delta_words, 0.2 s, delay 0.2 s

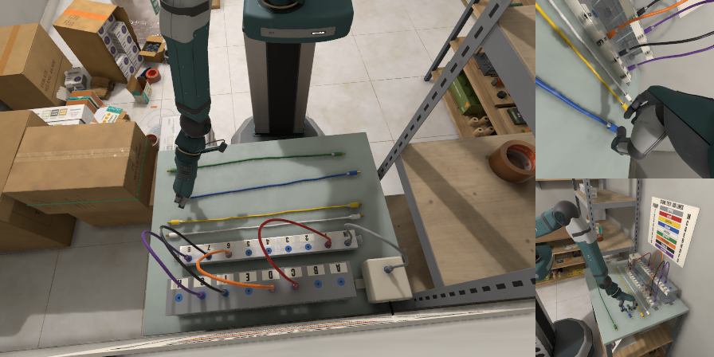R -269 791 337, -34 94 1, -13 -4 -99, 9, tips 17 30 107, 18 64 108, 6 43 74. Base. Camera 827, -3 90 44, 100 3 0

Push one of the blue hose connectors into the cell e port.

R down 9 tipaway 0 open 1t500499500i499500500m500500500 B500500500
